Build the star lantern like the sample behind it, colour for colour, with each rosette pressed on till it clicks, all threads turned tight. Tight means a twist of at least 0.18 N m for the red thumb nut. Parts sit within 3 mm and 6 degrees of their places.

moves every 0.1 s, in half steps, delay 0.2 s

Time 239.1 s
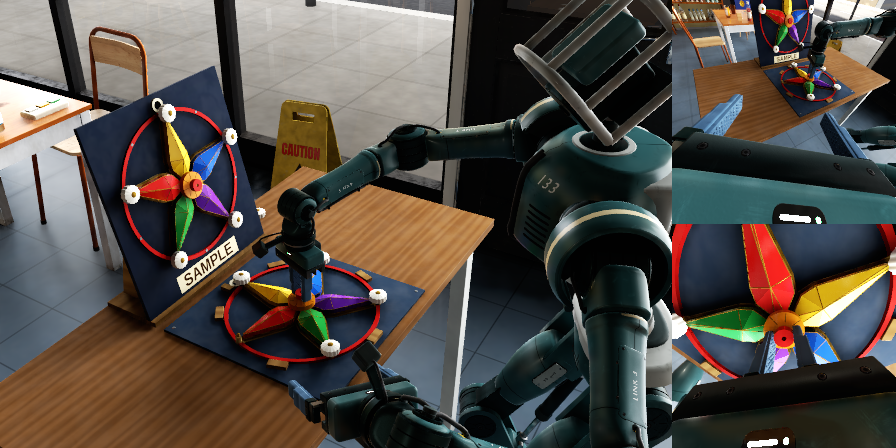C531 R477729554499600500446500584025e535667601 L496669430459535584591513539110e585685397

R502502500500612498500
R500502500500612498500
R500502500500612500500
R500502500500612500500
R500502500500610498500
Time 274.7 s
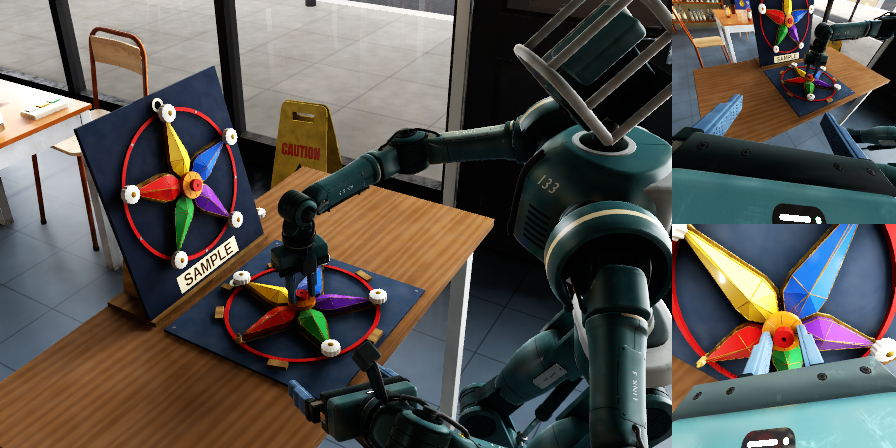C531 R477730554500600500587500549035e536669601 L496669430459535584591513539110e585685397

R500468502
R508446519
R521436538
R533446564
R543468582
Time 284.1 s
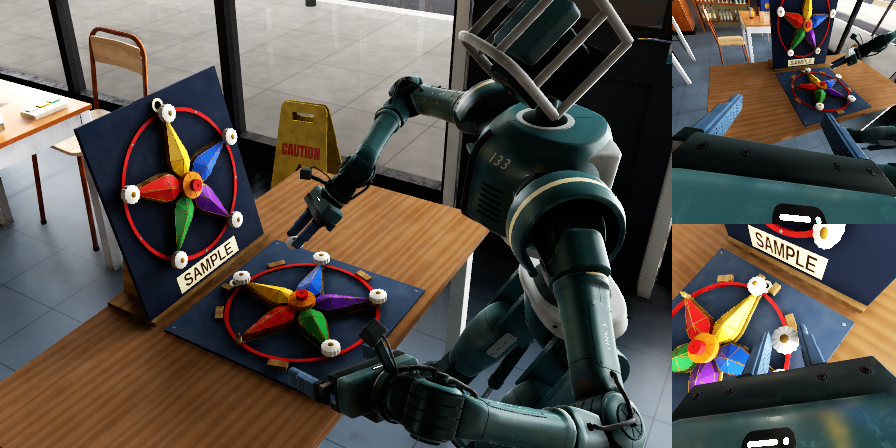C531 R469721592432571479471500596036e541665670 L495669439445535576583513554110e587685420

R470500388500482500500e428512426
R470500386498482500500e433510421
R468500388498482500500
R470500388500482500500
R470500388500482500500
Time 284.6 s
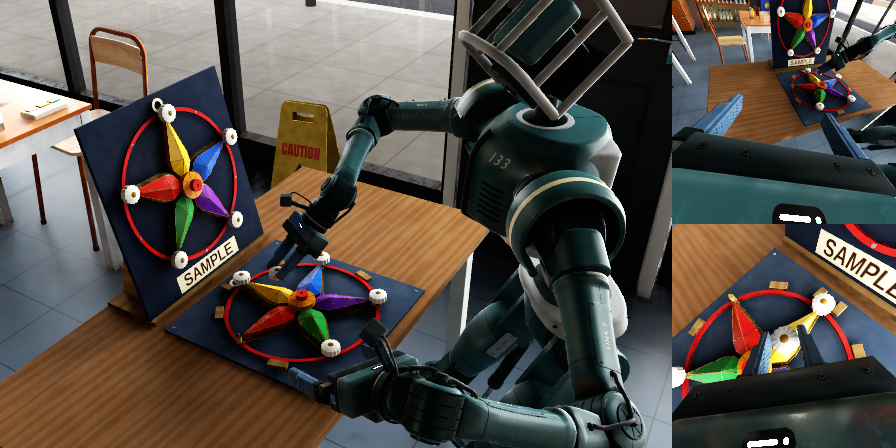C531 R461721562437571468455500589036e522670651 L495669439445535576583513554110e587685420

R467506393500486500500
R465512401498490500500e465504409
R471522429498494500500e478506429
R479524460e490512455
R486522485
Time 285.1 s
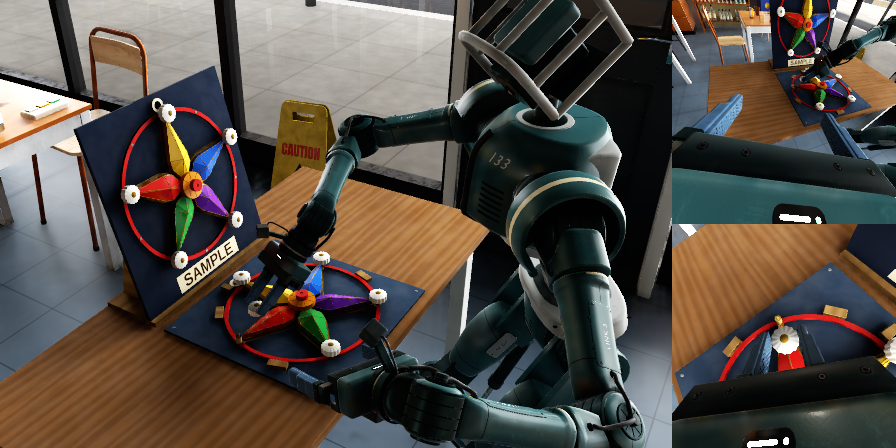C531 R453723534442571460444501583036e510672628 L495669439445535576583513554110e587685420

R493512495
hold
R500502500
hold
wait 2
R495500497
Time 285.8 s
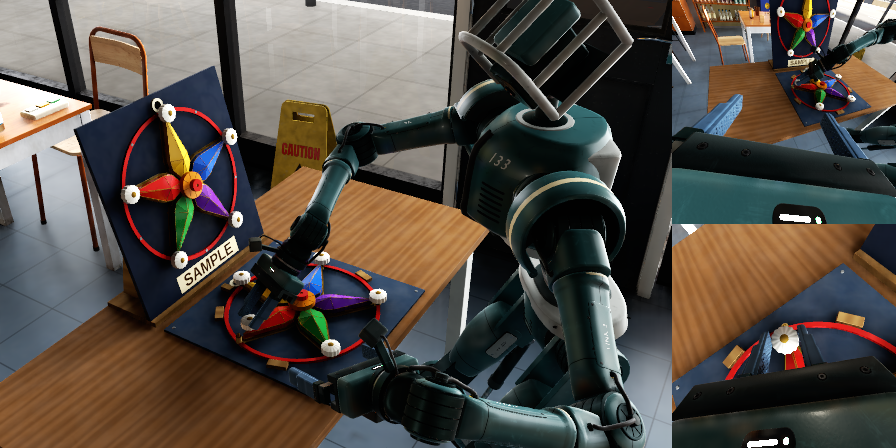C531 R450727530442571460444501583036e508674621 L495669439445535576583513554110e587685420

R488500492
R478500486
R471502482
R476508485
R486514491
R495516497
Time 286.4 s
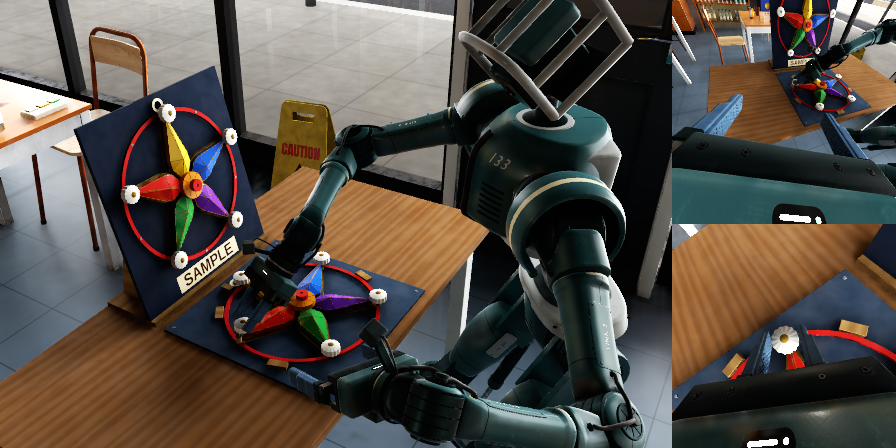C531 R446728527442571460444501583036e508674616 L495669439445535576583513554110e587685420

R498514500
R500510500
R500506500
R500504500
hold
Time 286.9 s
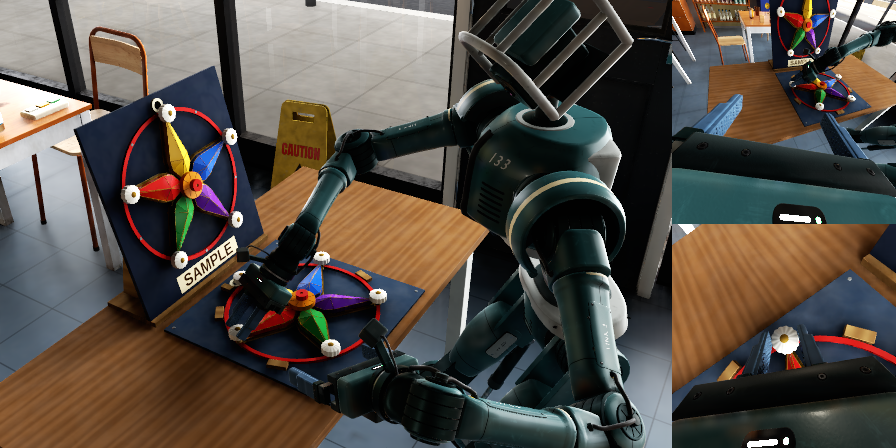C531 R444731526442571460444501583036e508676615 L495669439445535576583513554110e587685420

hold
R500506500502500500500
R500512500
R500516502
R500520502
hold
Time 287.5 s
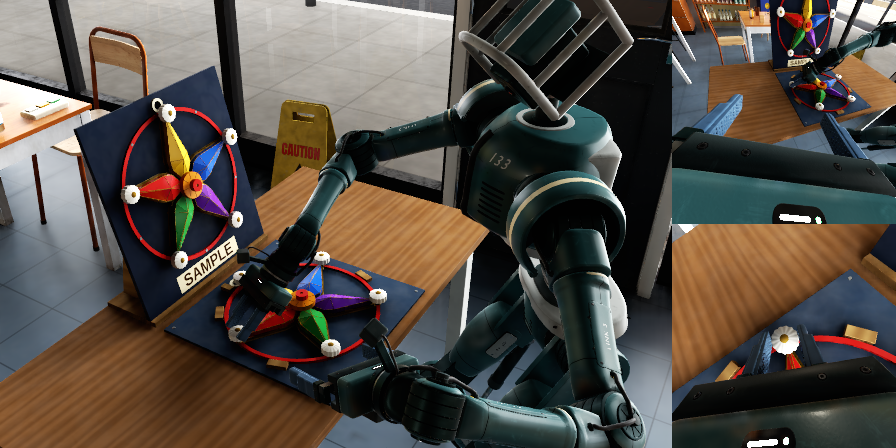C531 R444731526441571460444500583036e508676614 L495669439445535576583513554110e587685420

hold
R500510502502500498500
R500502502
R500496500
R500492500
hold
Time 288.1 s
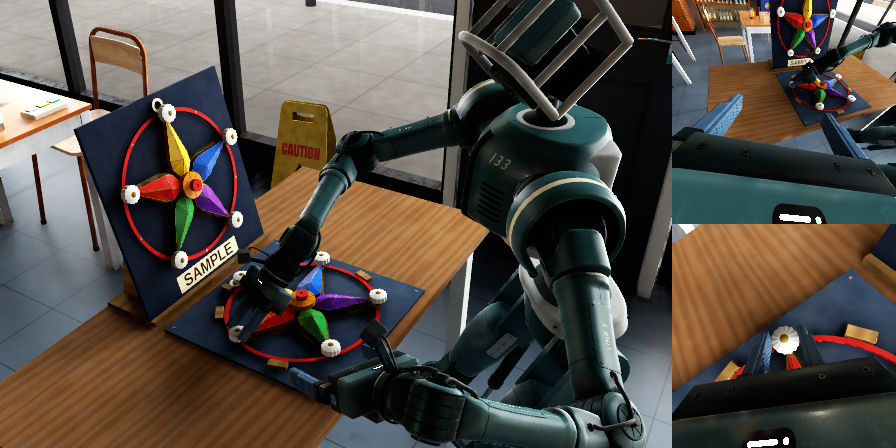C531 R444731526441570460444500583036e508676615 L495669439445535576583513554110e587685420

R498492500
hold
hold
hold
R500502500
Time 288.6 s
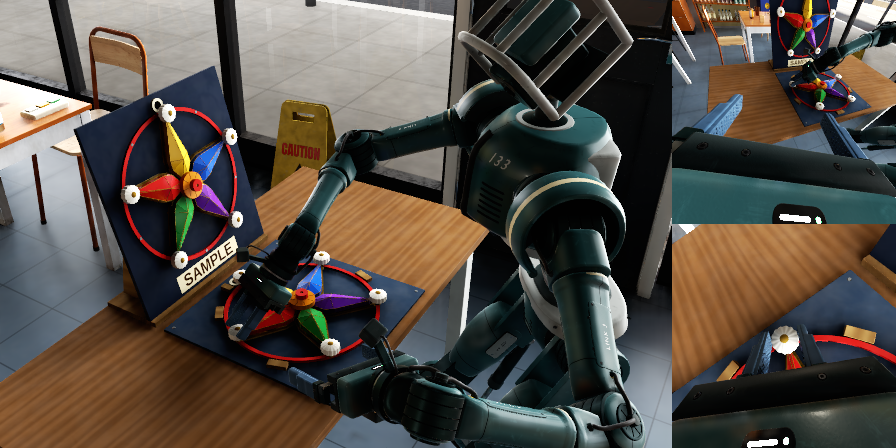C531 R444730526442571460444500583036e508676615 L495669439445535576583513554110e587685420

R500506500
R502508500
R502504500500500500511
hold
hold
hold
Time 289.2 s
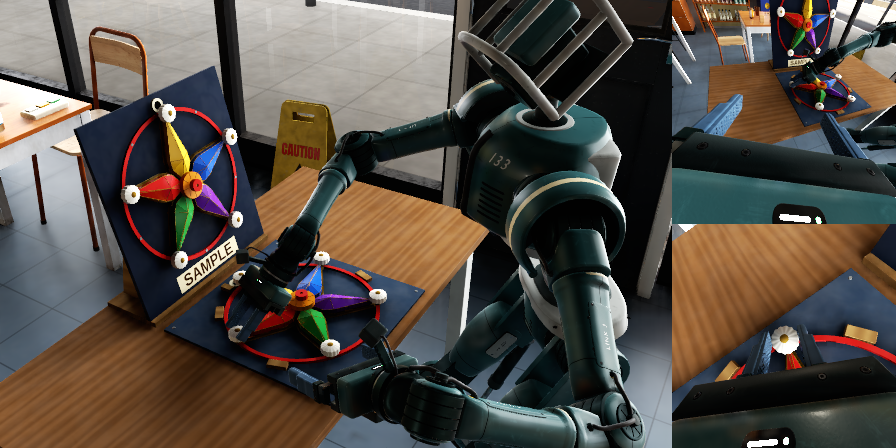C531 R444731526442571460444500583039e508676614 L495669439445535576583513554110e587685420

hold
hold
R500486500
R500466502
R505436503e491460514
R512418508500500500522
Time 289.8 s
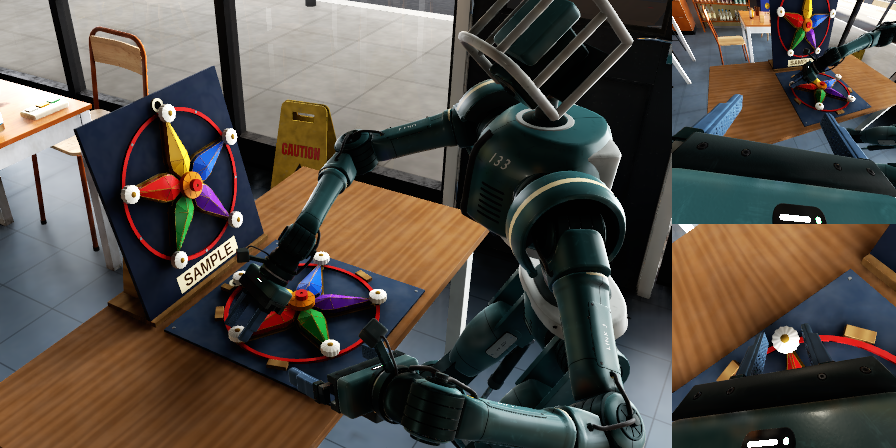C531 R444729526442571460444500583047e508676615 L495669439445535576583513554110e587685420

R531410518
R552418529
R568430538
R571446541
R557464532e512480544
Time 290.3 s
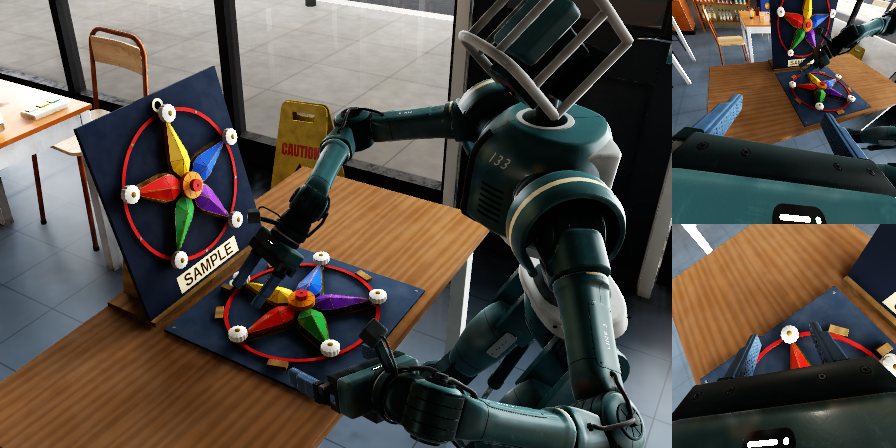C531 R453709531442571460444500583069e507666623 L495669439445535576583513554110e587685420

R537478520e509484529
R521490510e503488514
R509496504e501496506
hold
R502500502
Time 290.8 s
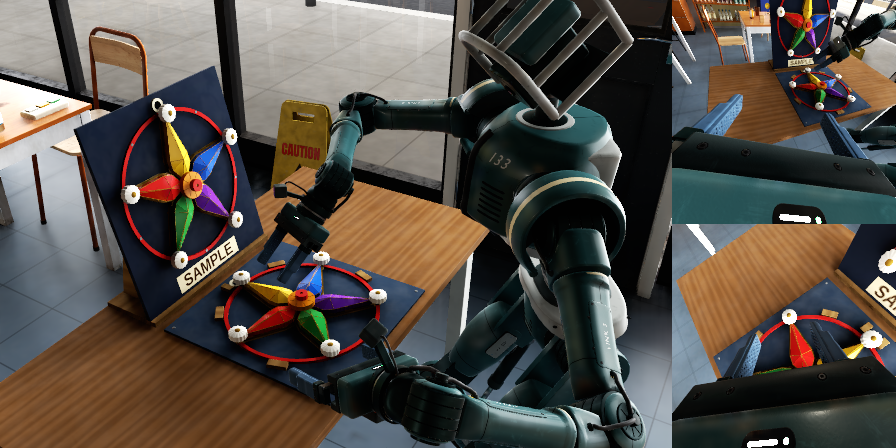C531 R464701537442571460444500583069e509661633 L495670439445535576583513554110e587685420

hold
hold
hold
hold
hold
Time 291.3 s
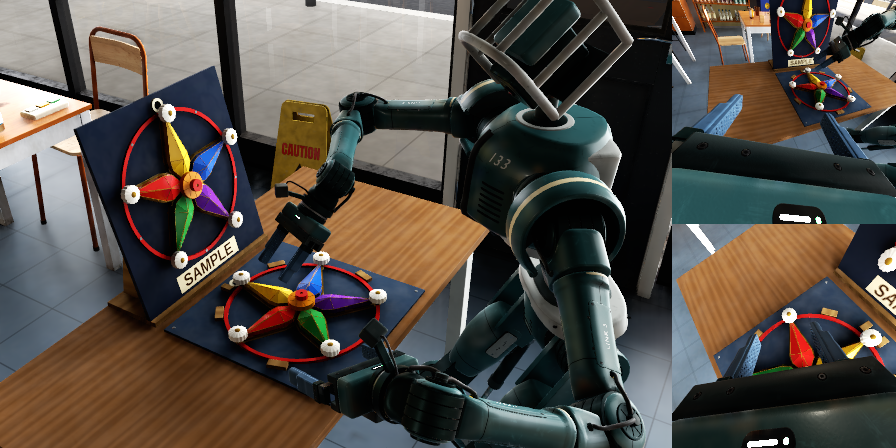C531 R464701538442571460444500583069e510661633 L495669439445535576583513554110e587685420

hold
hold
hold
hold
hold
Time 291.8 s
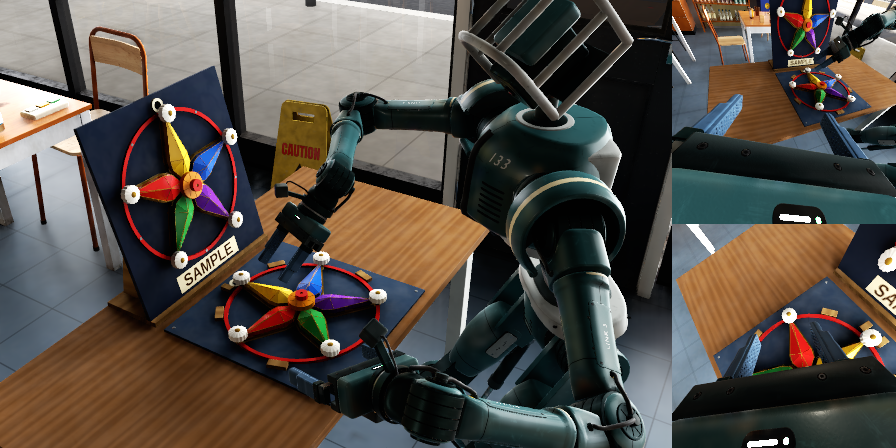C531 R464701538442571460444500583069e510661633 L495669439445535576583513554110e587685420

done
